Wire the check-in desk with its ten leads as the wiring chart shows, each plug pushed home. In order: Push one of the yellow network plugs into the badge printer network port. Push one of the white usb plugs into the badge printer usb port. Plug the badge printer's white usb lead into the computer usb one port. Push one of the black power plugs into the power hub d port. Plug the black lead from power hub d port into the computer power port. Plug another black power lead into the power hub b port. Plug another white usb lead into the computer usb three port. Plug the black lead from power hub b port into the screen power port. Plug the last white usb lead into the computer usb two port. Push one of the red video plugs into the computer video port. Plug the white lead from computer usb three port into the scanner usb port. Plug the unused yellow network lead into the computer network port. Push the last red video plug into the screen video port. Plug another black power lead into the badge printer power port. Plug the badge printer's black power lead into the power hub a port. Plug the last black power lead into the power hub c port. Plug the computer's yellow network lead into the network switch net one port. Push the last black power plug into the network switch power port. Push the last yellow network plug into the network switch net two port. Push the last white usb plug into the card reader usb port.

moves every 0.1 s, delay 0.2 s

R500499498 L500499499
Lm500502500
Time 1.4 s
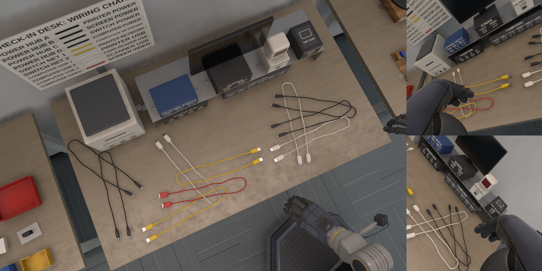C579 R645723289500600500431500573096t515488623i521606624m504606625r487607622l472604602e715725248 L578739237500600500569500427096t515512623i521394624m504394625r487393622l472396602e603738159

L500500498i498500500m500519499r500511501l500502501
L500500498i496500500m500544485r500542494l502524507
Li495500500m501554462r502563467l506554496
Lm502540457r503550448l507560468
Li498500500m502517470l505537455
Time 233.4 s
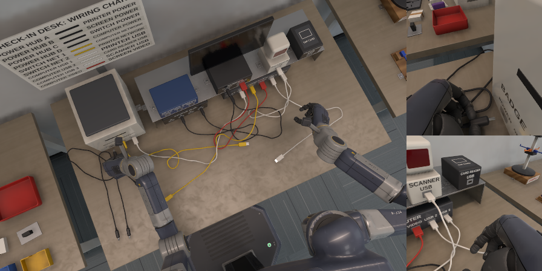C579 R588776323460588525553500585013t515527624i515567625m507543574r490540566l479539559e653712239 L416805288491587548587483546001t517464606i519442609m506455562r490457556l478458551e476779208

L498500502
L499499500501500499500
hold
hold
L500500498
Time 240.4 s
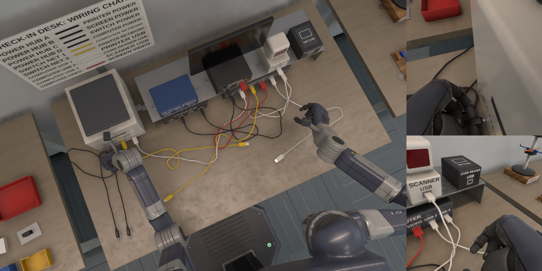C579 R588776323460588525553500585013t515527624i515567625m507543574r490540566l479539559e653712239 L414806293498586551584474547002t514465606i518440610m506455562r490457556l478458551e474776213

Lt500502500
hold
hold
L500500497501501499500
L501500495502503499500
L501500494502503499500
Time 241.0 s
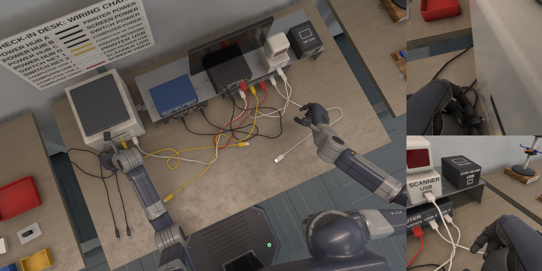C579 R588776323460588525553500585013t515527624i515567625m507543574r490540566l479539559e653712239 L414806293499586551585474546007t514468606i517436610m506455562r490457556l478458551e474776213

L501500495502503498500
Lt501500500i500500499m500501503r500501502l500501501
Lt502501501i500501499m500501506r500503503l501502505
Lt503501501i500501499r500502506l500501503
Lt503496501i501506499m500500509r500501508l501502507
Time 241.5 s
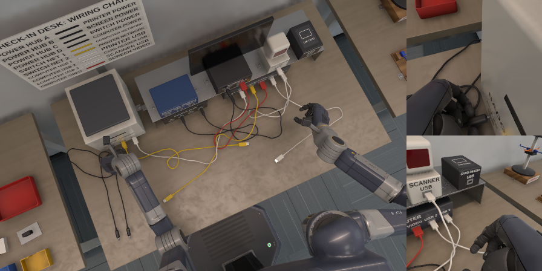C579 R588776323460588525553500585013t515527624i515567625m507543574r490540566l479539559e653712239 L415806292503585553586471542007t514468606i517436609m506456564r490458557l478459552e474778210

Li501506499
Lt501496500i501506499r500500504
Lt500502499i500501499
L500500499t501492494i502510494m500500498r500500499l500499499
Lt503481488i504519487m500500497r500500497l500500497
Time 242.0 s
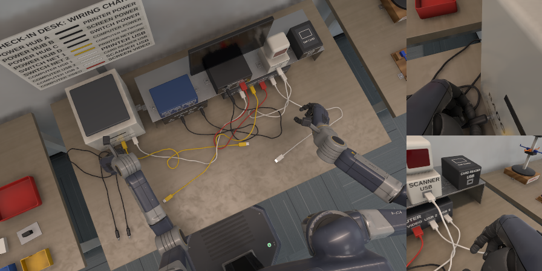C579 R588776323460588525553500585013t515527624i515567625m507543574r490540566l479539559e653712239 L415806292503585553586471542002t517465607i518441609m506456574r490460566l479461559e474778210

Lt504474482i506524481m500500497l501500497
Li506525481m500500497r500500497l501499497
Lt504474481i506525480m500500497r500500497l501499497
Lm500500497r500500497
Lm500500497r500500497l500500498
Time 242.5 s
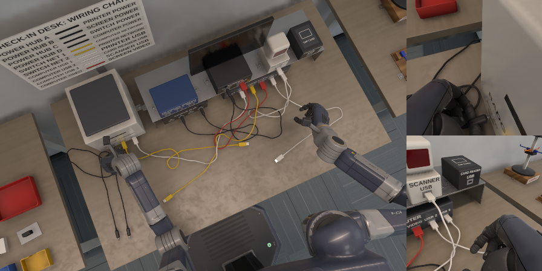C579 R588776323460588525553500585013t515527624i515567625m507543574r490540566l479539559e653712239 L415806292503585553586471542001t518465606i518442608m507456570r490460562l479460556e474778210

hold
Li506526479m500500497r500499497l500500498
hold
Lm500500497l500499498
L499500499
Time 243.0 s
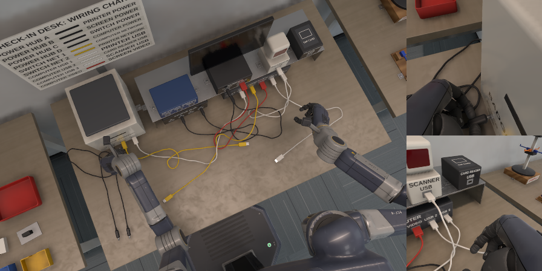C579 R588776323460588525553500585013t515527624i515567625m507543574r490540566l479539559e653712239 L415806292503585553586471542000t518464606i519442608m507456566r490460558l479460553e474778210

Lm500499498r499499499
hold
L499500499
Lr500498499l500499500
hold
L499499501
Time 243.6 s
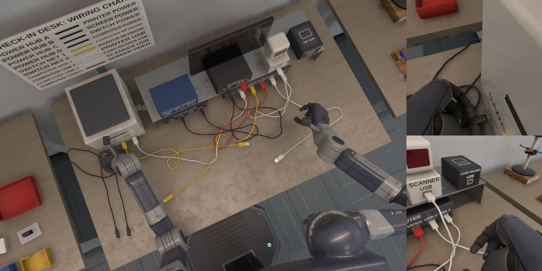C579 R588776323460588525553500585013t515527624i515567625m507543574r490540566l479539559e653712239 L415806292503585553586471542001t517464606i519442608m507455563r490458556l478459551e474778210

L498499502
L498498505
L497498507
L498497508
L498497508
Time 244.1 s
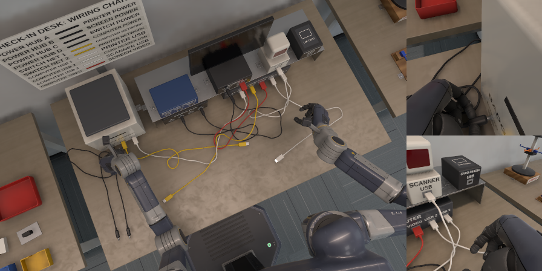C579 R588776323460588525553500585013t515527624i515567625m507543574r490540566l479539559e653712239 L414806292503585553586471542000t516463606i518441609m507455563r490457556l478458551e474777211

L498497508
hold
hold
Lt508475482i507528477
hold
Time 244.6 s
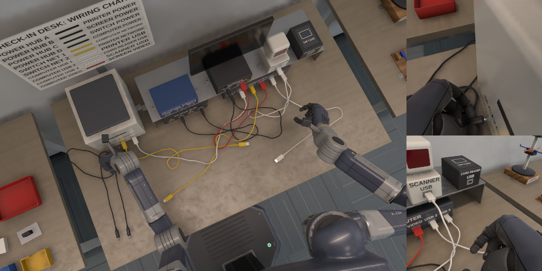C579 R588776323460588525553500585013t515527624i515567625m507543574r490540566l479539559e653712239 L414806293503585553586471543000t514463605i518441609m507455563r490457556l478458551e474777212

hold
L500497503
L501498501
L501498500
L501498500
hold
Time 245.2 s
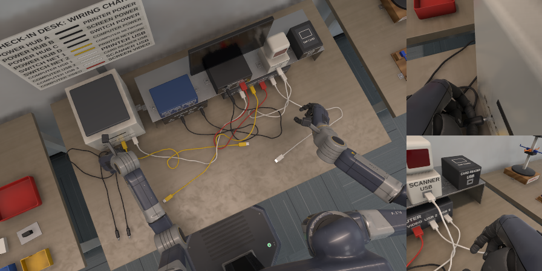C579 R588776323460588525553500585013t515527624i515567625m507543574r490540566l479539559e653712239 L414806293503585553586471542000t514463605i518441609m507455563r490457556l478458551e474777212

hold
L501499500
L500499499t506480487i505523484
Lt502493497i502509496
Lt500501500i500499500
Lt499502500i499497500
Lt500504500i499496500
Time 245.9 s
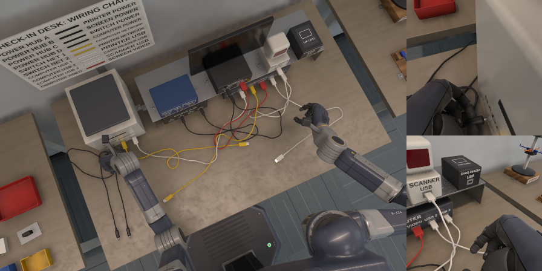C579 R588776323460588525553500585013t515527624i515567625m507543574r490540566l479539559e653712239 L414806293503585553586471542000t514463606i519441610m507455563r490457556l478458551e474777211

Lt500504500i499496499
Lm500500501
Lt502501500i500500499m500501505r500501502l500500503
Lm500502507r500502506l501502505
L500500497500501500500t502500500i500502499m500502508r500501504l501503504
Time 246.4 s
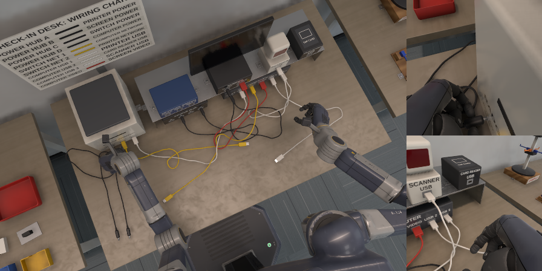C579 R588777323460588525553500585013t515527624i515567625m507543574r490540566l479539559e653712239 L414806293503585553586471542007t514468606i517436609m507455563r490457556l478458551e474777211

L501500496500502500500t502501501m500500506r500502506l501502504
L501500496m500499504r500501505l500501504
L501500496l500500503
Lr500500502
hold
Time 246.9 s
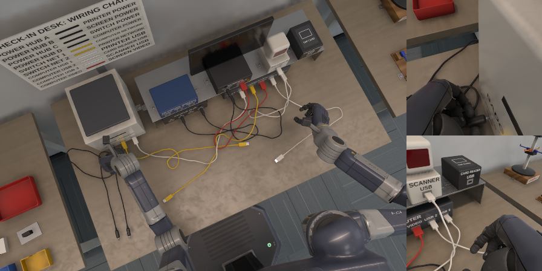C579 R588776323460588525553500585013t515527624i515567625m507543574r490540566l479539559e653712239 L414806292504585553587471540006t517468606i518437608m507456573r490460565l479461558e474778210

Lt500496500i500504500m500500501
Lt500495500i501505500
Li501505500
Lt500499500i500501500
Lt501493495i502510494m500500499r500500499l501500499
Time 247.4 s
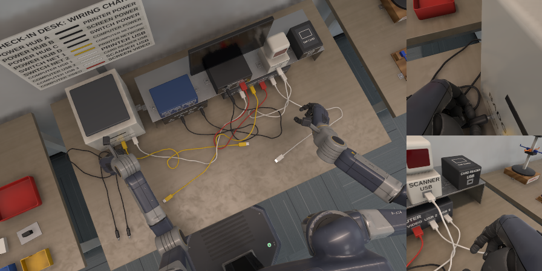C579 R588776323460588525553500585013t515527624i515567625m507543574r490540566l479539559e653712239 L414806291504585553587471540001t517465607i518441609m507456574r490460566l478461559e474778210

L500500499t503482488i504519487m500500497r500500497l501500497
Lt504475482i506524481
Lm500500497r500500497l501500497
Lt504474481i506525481m500500497r500500497
Li506525480m500500497l500500498
Lm500500497r500500497l500500498
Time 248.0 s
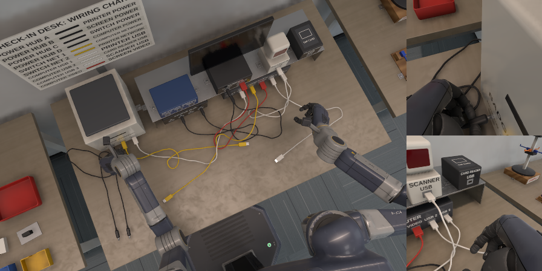C579 R588776323460588525553500585013t515527624i515567625m507543574r490540566l479539559e653712239 L415806292504585553587471540000t518464606i518442608m507456571r490460562l479461556e474778210

hold
L500498500499499499500m500500497r500499497l500499498
L500497501499497499500
L500497503499497499500m500500497
L499497504498498499500r499499499l500499499
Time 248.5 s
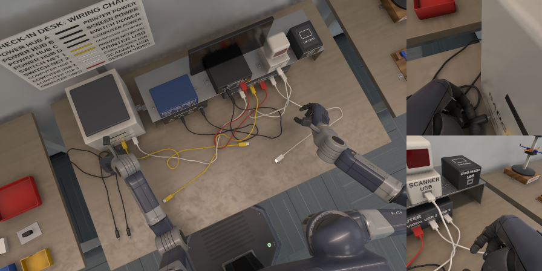C579 R588776323460588525553500585013t515527624i515567625m507543574r490540566l479539559e653712239 L415805291504585552586471542000t518464606i518441608m507456566r490460558l479460553e474777211

L499497505
L498498506m500499498r500499499l500499499
hold
hold
Li506526479r500499499
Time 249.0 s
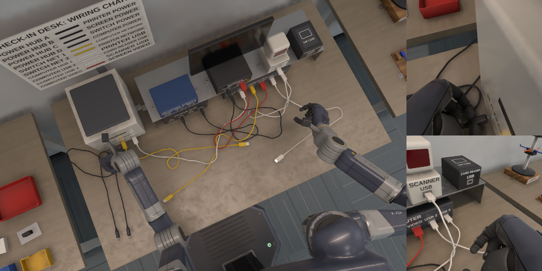C579 R588776323460588525553500585013t515527624i515567625m507543574r490540566l479539559e653712239 L415805292503587550584471545000t517464606i518441608m507455563r490458557l478459551e473776213

hold
hold
hold
hold
hold
